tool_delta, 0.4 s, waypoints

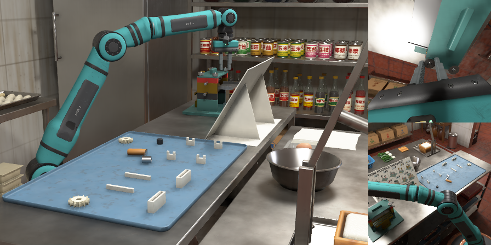R 188 305 2235, 0 100 0, -98 0 -17, 26. Base. Camera 495, 0 25 97, 100 0 0

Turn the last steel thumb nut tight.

R500499500499501612474 B500500500
